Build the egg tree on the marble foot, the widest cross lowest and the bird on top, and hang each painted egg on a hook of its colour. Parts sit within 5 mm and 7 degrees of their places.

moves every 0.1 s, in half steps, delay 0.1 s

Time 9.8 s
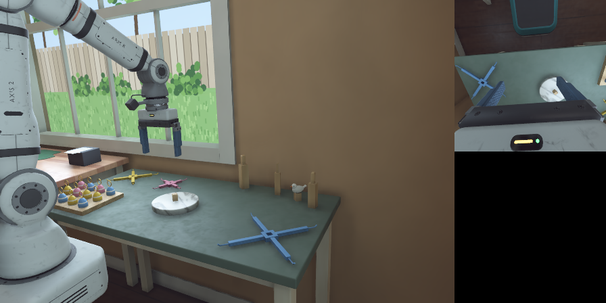C514 R451554476500600500412500548110e397453413

hold
R502502506
R508504514
R519510533500502500500
R529516553502504499460
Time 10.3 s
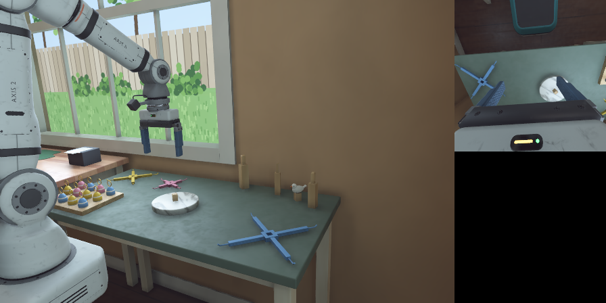C514 R452554478500600500412500548110e398454414

R542522576503508498460
R551526592508512497460
R558530602509514496460
R560530608510518493468
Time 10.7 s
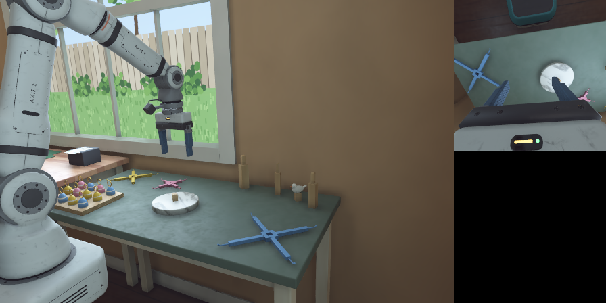C514 R461559495502600503416500554086e408457426

R561530609511520492500
R561532609511522492500
R562532608512524489500
R561530609513524488500
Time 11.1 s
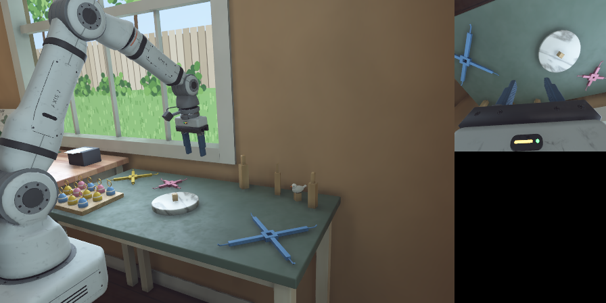C514 R473565517508599509425500566058e419465443

R562530608512524486500
R564530607514526485500
R562532608514528482500
R562532608516528481500
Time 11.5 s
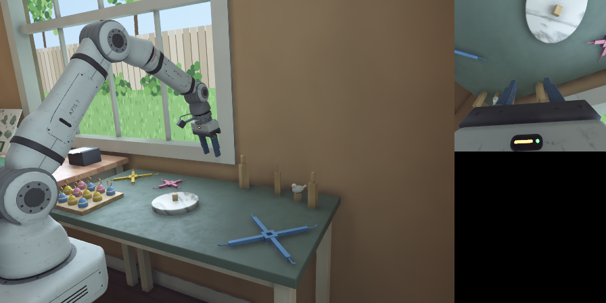C514 R486572540519597515438500578058e427476459

R562530604516526478500
R560528598515524474500
R550522585514520475500
R541518569512516476500
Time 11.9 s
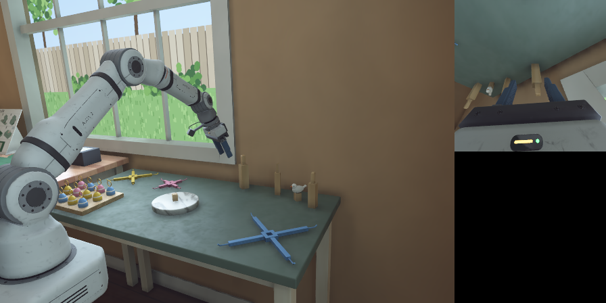C514 R498578561537591519453501588058e431492473

R531512549510512483500
R520506530506508488500
R512502516504504492500
R505500506502502496500
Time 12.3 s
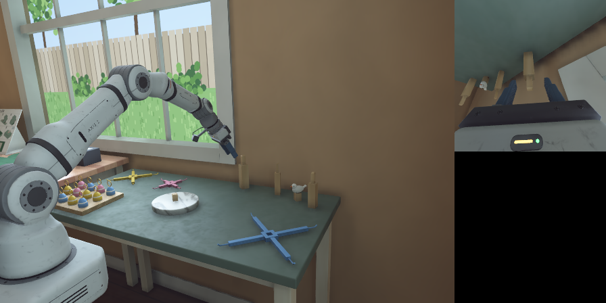C514 R503581571548586520461500592058e433502481

hold
hold
hold
R507506500
R516514501
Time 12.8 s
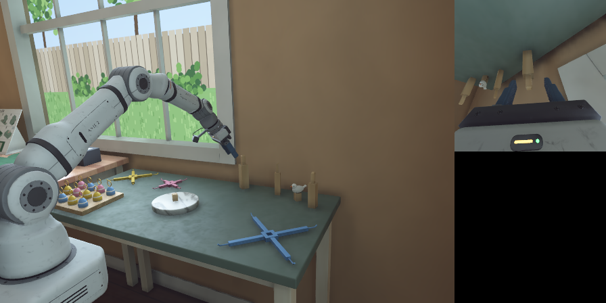C514 R503581571549585521461500592058e433503481

R524528502
R531536505500498500500
R536548508
R538556511
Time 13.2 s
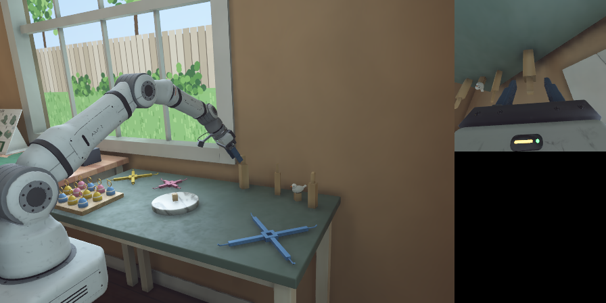C514 R509587572548585521460500592058e435508483

R532558513
R528550511
R522536509
R515522506
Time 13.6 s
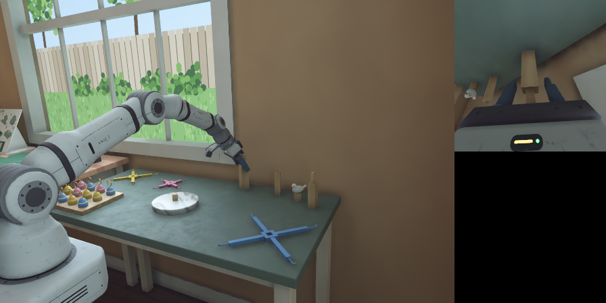C514 R516599575548585521460500592058e440521486

R507510502
hold
hold
R500498500502500499467
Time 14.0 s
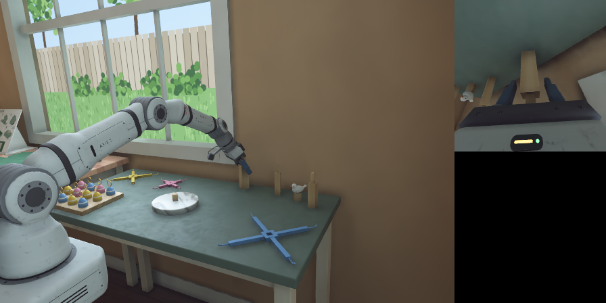C514 R517601575548585521460500592058e442525487

hold
hold
hold
hold
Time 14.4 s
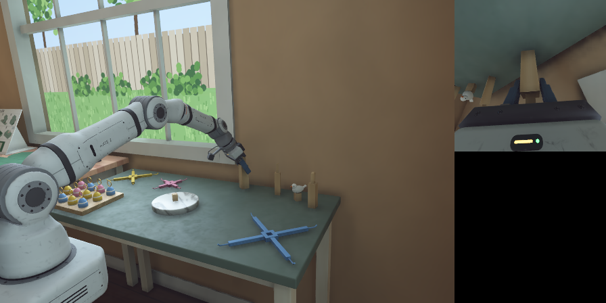C514 R517601575549585521460500592034e442524487

hold
hold
R499500498500500500491
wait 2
R500500500
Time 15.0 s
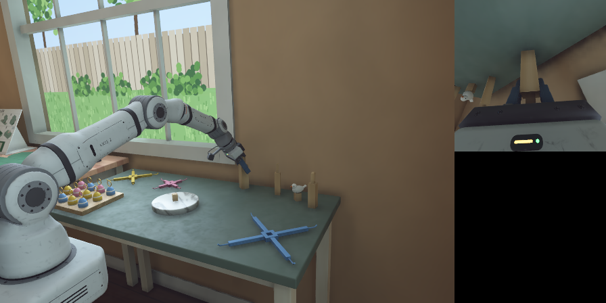C514 R517601575549585521460500592031e441524487

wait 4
R500488500497500500500
R497476500
R484460492500502500500
R466450481500504500500
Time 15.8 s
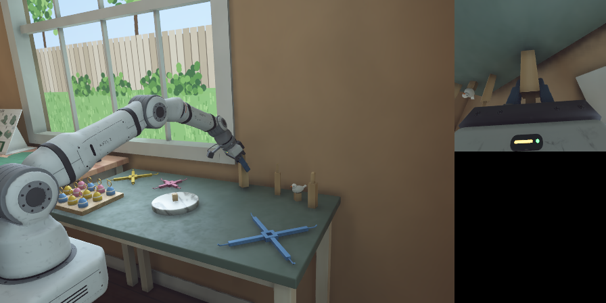C514 R516598575549585520460501592031e441524487

R439440465500506500500
R416438453498508501500
R401438444500510503500
R395442439500512503500
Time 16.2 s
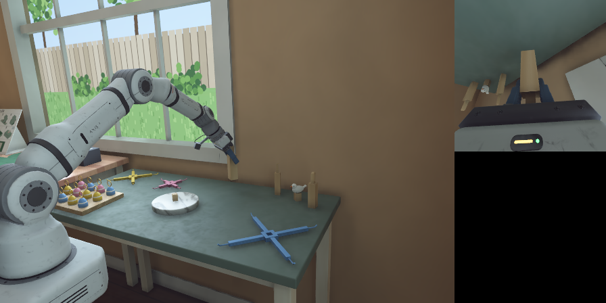C514 R503586567550585518465500594031e434505482

R390454435498510501500
R386466433497508500500
R384482431
R383494432500504500500
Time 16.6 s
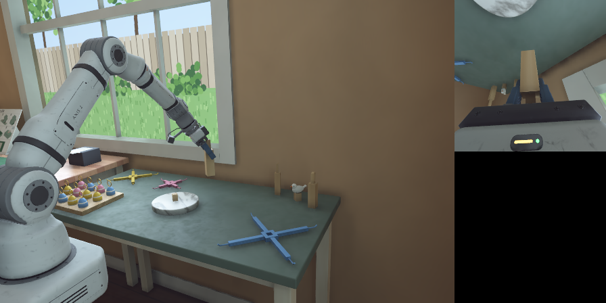C514 R480577553551585515470501596031e420484472

R385510436
R390522439
R409532448
R430534460
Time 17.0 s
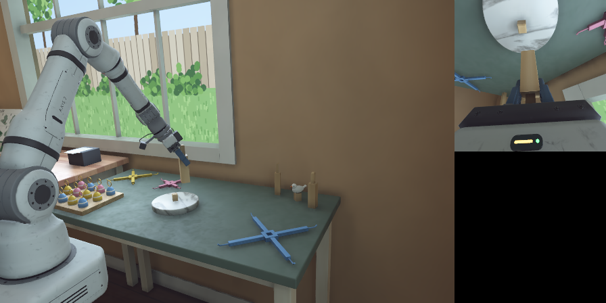C514 R457580540552584515471500596031e408473462

R457530475
R478524487
R492514496
hold
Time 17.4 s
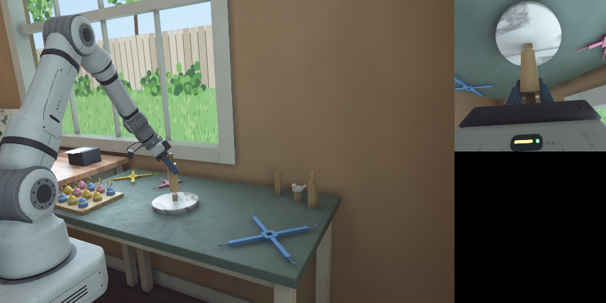C514 R449586535551585515472500596031e404471462

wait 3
R500500500
R500506503
R500510503500502500500
R499510506
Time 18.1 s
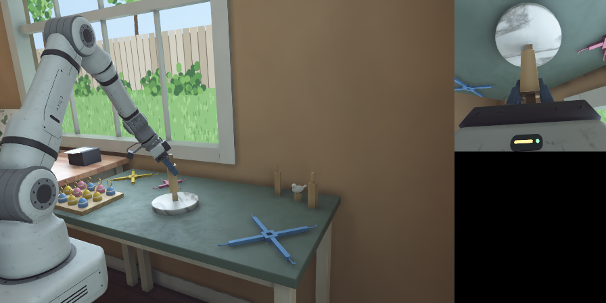C514 R449587535551585515472500596031e404472462

R500510503
R500510500
R500512500
R500512500
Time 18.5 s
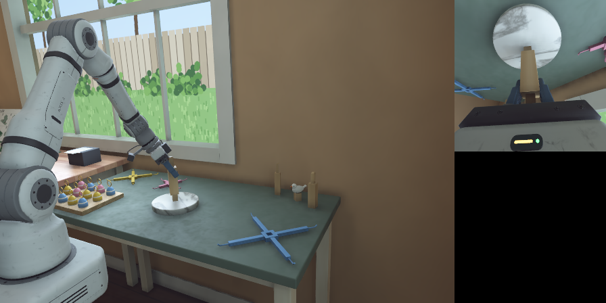C514 R449589536551585514472500596031e405473464

R500512500
R500510500
R499510498
R499512498
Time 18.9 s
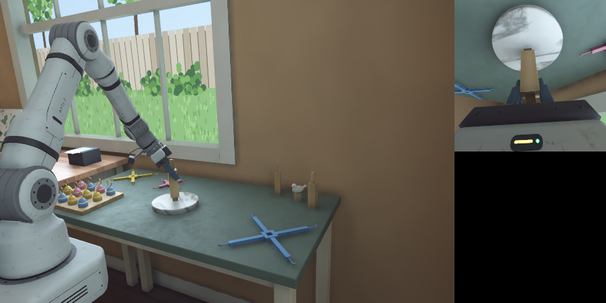C514 R449592536551585514472501596031e405474466

R498512501
R498510501
R500510500
R500512500
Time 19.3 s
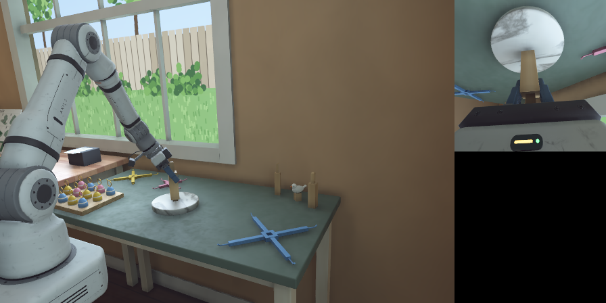C514 R449594536552584514473501596031e405476467

R500512500
R497510500
R500500500
hold
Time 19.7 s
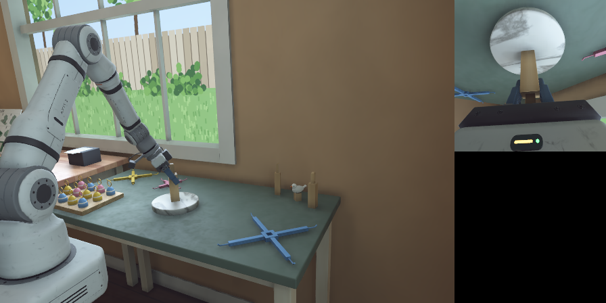C514 R449595536552584515472500596031e405476468

hold
hold
hold
hold
R500500500500500500527
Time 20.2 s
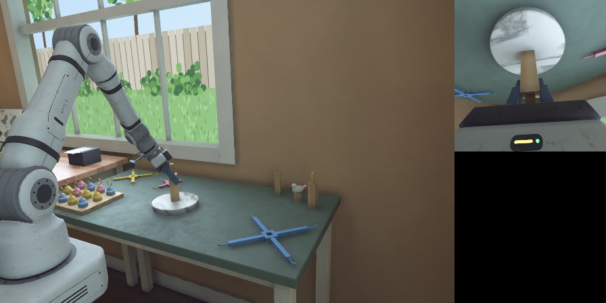C514 R449595536551585514472500596031e405476468

hold
R498500501
hold
hold
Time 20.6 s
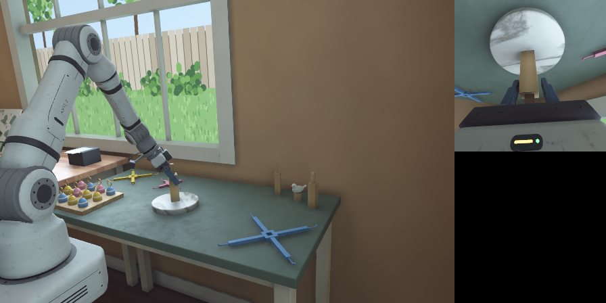C514 R449596536551585514472500596050e405476468

hold
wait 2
R495490496
R488480497501500502500
R482468496
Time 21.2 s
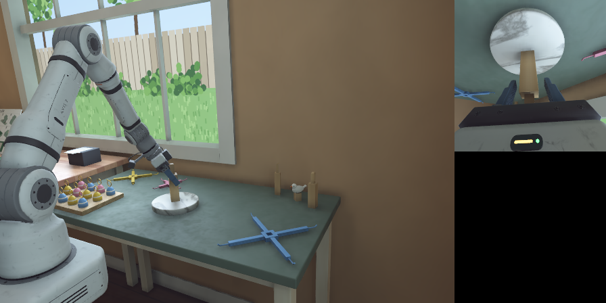C514 R449595536551585514472500596058e405476468

R486462495
R505452496500502503500
R528446497498506504482
R552446494498508507500
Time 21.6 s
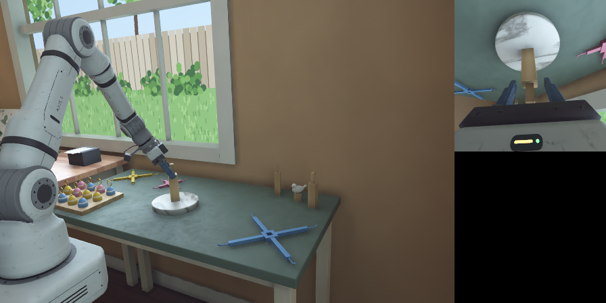C514 R447587535550585515473500596058e403472462

R570454483497506510500
R578468467498504511500
R578488450498502511500
R578510430498500511500
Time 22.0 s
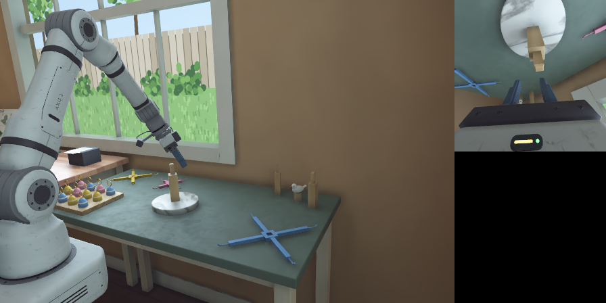C514 R460578532545589511477500597040e409469456

R576526414498498511500
R573540404497498512500
R567544403497496512500
R567546403497496512500
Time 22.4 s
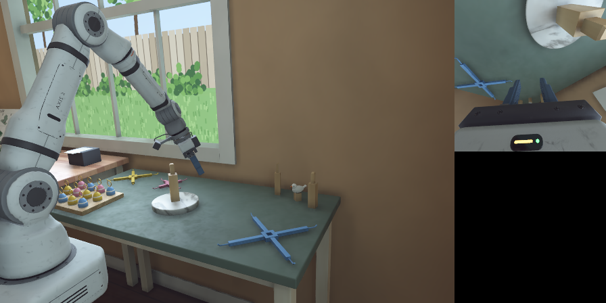C514 R476582515537592510476499597040e418467450

R567544403497498512500
R570542403495498514500
R574540405495498514500
R577538406495498514500
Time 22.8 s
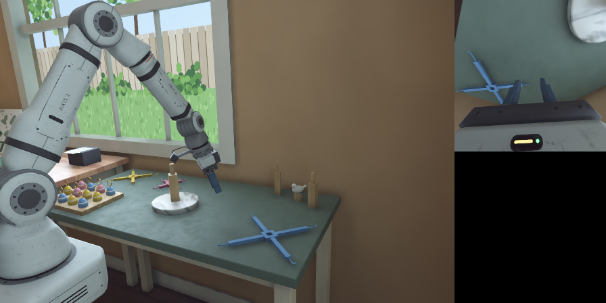C514 R491592495528596508474499597040e429469444

R575538407497498512500
R572540409496498511500
R569538414497498510500
R556534428496498508500
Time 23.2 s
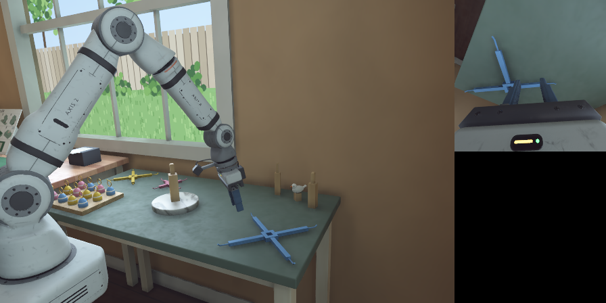C514 R507600476518598506472499596040e443474439

R544526442498498507500
R529518461
R519510476498500501500
R509504488
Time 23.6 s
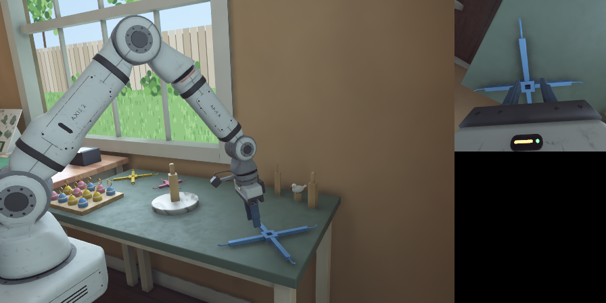C514 R517606464513599505471499596040e453479434

hold
R500500500
hold
hold
hold
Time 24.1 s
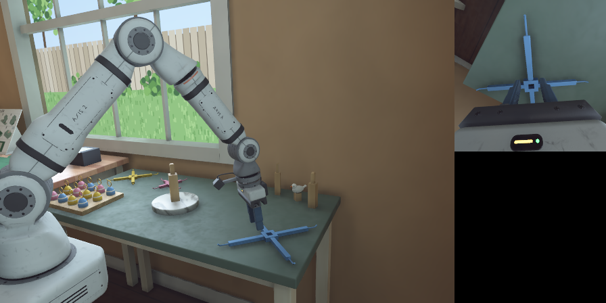C514 R518607462513599504471500596040e454480434

R500510500
R500522500
R503538500500502500500
R504546502
R504542502
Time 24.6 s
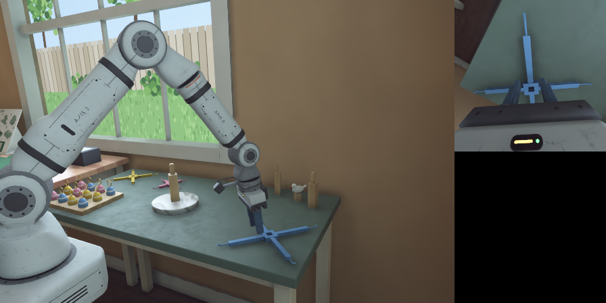C514 R518611462513599504472500596040e456483435

R503528500
R500512500
R500504500
hold
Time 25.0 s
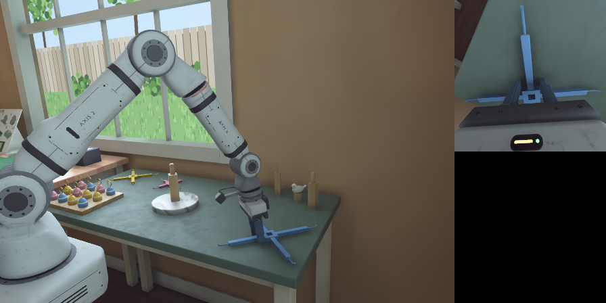C514 R519618463513599504472500596040e459486437

R500498500500500500468
R500498500
hold
hold
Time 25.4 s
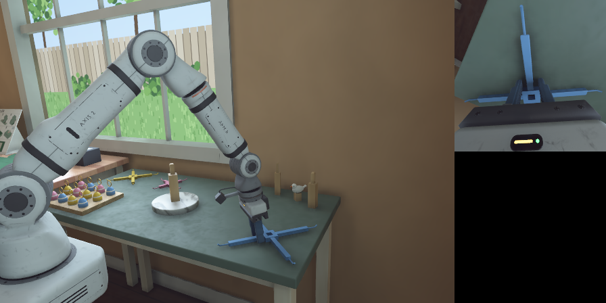C514 R519618463513599504472500596029e459486437

hold
hold
hold
R500500500500500500495
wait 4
R500490500
R498476501
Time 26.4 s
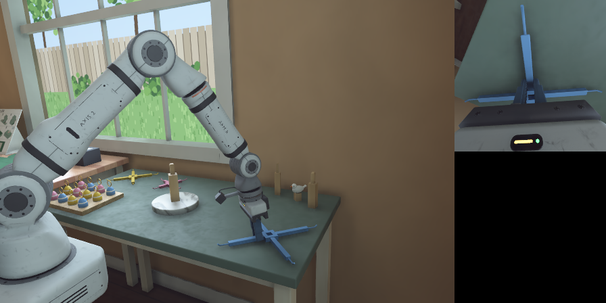C514 R519618463513599504472500596013e459487437

R490462510
R475452521
R457440539
R439430552
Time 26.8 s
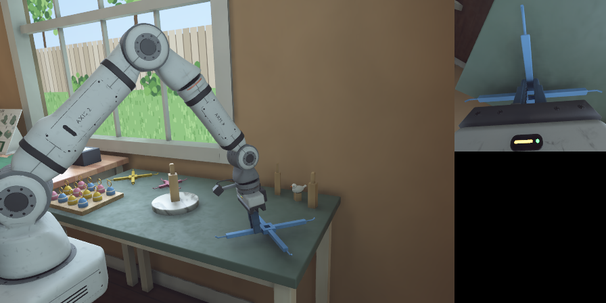C514 R517611465513599504472500596013e455482436

R428426564498498501500
R422426570
R418430573
R416432575
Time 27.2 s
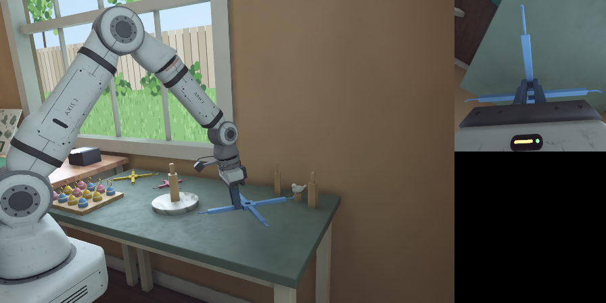C514 R502596477513599503471501596013e440472438

R414438576501498502500
R413442577
R411444578
R411444578
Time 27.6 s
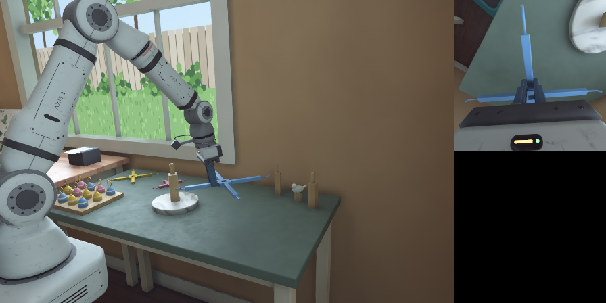C514 R484583492513599503471501596013e426466440

R414442579501502502500
R414442579
R411452581501502502500
R407468583500502500500
